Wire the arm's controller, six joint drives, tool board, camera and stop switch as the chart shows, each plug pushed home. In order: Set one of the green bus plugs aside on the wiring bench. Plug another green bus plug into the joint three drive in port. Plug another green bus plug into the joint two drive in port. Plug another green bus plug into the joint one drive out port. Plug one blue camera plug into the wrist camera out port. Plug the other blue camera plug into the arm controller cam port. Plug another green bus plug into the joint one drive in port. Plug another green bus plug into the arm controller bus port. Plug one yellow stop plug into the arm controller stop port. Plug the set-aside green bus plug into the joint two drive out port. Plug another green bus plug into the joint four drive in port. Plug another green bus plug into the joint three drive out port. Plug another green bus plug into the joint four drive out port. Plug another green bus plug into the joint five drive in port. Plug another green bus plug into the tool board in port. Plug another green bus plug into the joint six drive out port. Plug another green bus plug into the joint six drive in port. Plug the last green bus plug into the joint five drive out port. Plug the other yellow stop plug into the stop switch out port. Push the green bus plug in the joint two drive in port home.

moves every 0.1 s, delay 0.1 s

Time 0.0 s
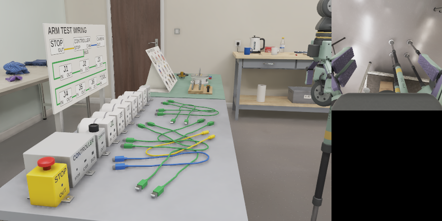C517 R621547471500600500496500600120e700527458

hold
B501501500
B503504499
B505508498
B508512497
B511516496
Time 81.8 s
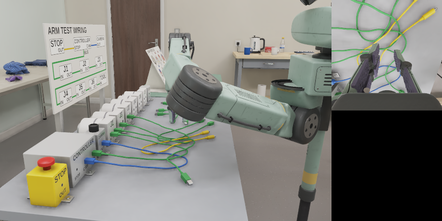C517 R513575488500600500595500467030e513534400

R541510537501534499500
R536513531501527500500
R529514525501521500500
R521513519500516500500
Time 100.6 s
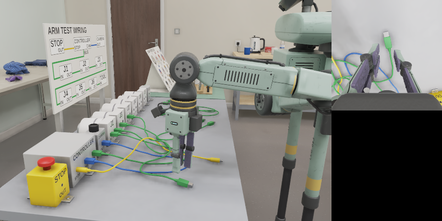C517 R509585417496600502452500412030e601537414

R501510497503488507500e518507499
R500513498502490506500
R500516498502493504500
R499516499501497502500
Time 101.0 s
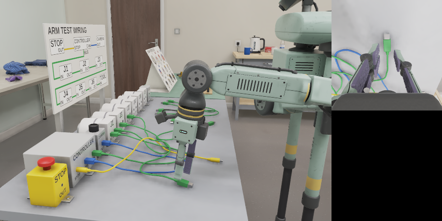C517 R509589416486599505468500405030e608541414

R499512499
R499507501
hold
R500500500
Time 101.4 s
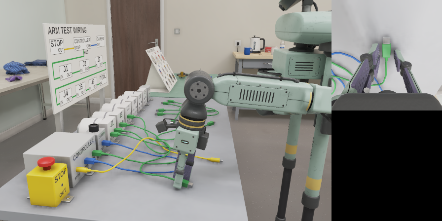C517 R509594416484599505471500404030e609544413

R500500499500500500470
hold
hold
hold
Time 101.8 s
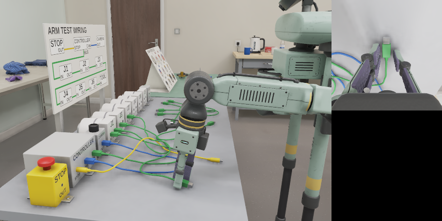C517 R509595416484599505471500404024e609544413

hold
hold
hold
hold
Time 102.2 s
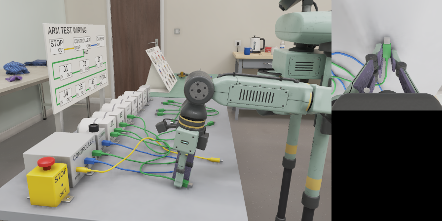C517 R509594416484599505470500404015e609544413

R500492503500503500500
R499484508500506500500
R497478517499510500500
R496478525500514499500e490488502
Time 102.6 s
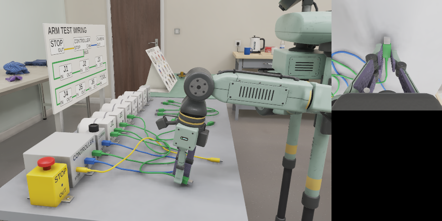C517 R509591417484599506467500406015e608543413

R495479531500517499500e488488502
R495481533500519499500
R495482534500519499500
R495484533500518499500
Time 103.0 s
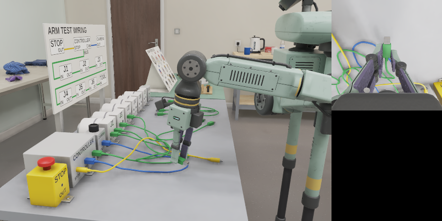C517 R507582431487599508443500418015e602538414

R495487533499518499500
R495488534499518499500e480492503
R495490535499518499500e480493503
R495491535500518499500e479495503
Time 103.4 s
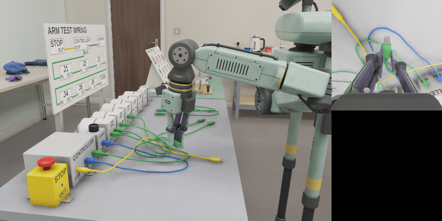C517 R505577443491599510426499432015e596536415

R495494532500519499500e479498502
R496496527500518499500e481499502
R496497526499518500500
R496498526499518500500
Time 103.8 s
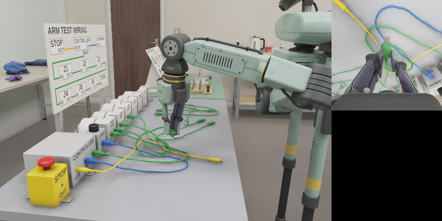C517 R503574456495599511411500454015e588535416

R496499526499519500500
R496500525500519499500
R497500524500518499500
R497500524499518500500
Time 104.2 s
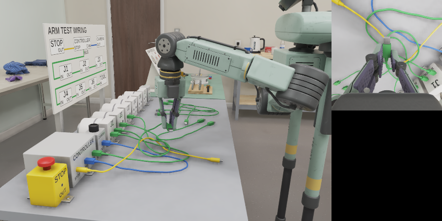C517 R501573468498599510402500482015e577536417

R497500524499518500500
R496500524499518500500e480498507
R496500523500518500500
R496500524499518500500
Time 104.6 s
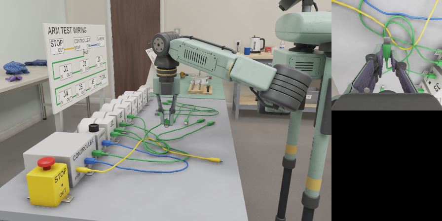C517 R500573476501600509400500505015e570536419

R496500524499519501500
R497500524499518501500
R497500524500518500500
R496500524499518500500
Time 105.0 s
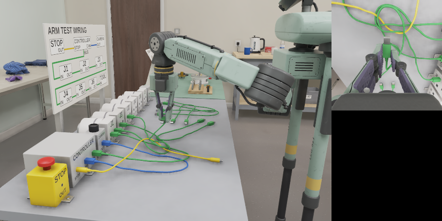C517 R499573486502600507405500531015e562536423

R496500524499518500500e480497512
R496500524499518501500
R496500524500519501500
R496501524500519501500
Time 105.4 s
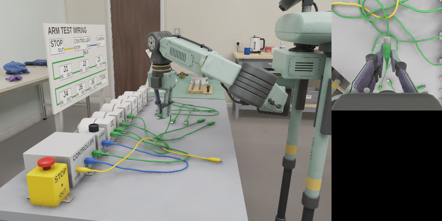C517 R497573496503600505416500554015e553535428

R497501524499518501500
R497500526499518501500
R496501526499518501500
R495502526500518501500
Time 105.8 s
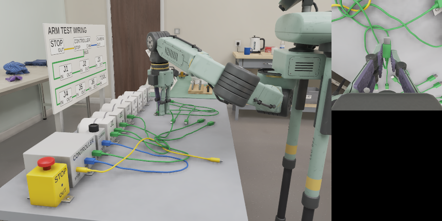C517 R495574508503600503436500577015e542537435

R496503526500518501500
R496503527500518501500e481500519
R496504527500518501500e482499520
R495504529500518501500
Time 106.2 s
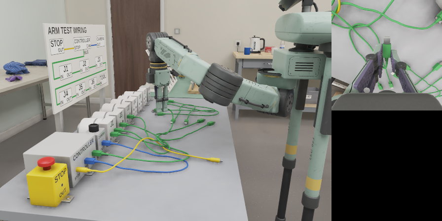C517 R494575517503600502455500589015e536537441

R495505529500518501500
R495507531500518501500
R492509531500518502500
R488511531500518502500
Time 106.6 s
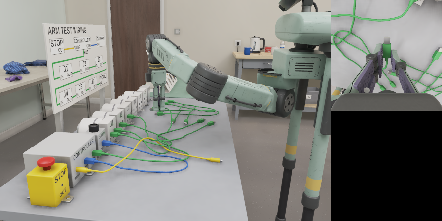C517 R492577529502600500480500598015e527539450

R481514528500518501500e482507526
R474516522500517501500e485508523
R470516515501514502500e487511519
R469515509501510502500e490510515
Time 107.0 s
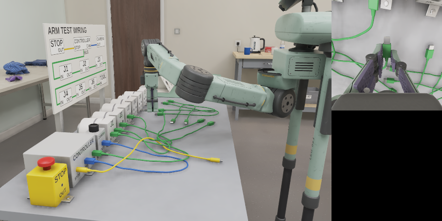C517 R483583542501600499508500600015e518543463

R474511504501505501500
R481506502
R490502501500500501500
hold
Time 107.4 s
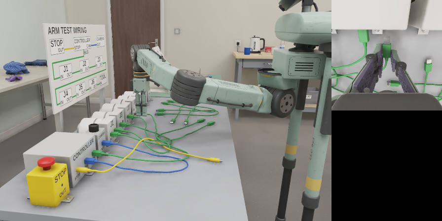C517 R473587543500600500515500599015e516545467

hold
R500500500
hold
R498500500500500501500
R496500500500500503500
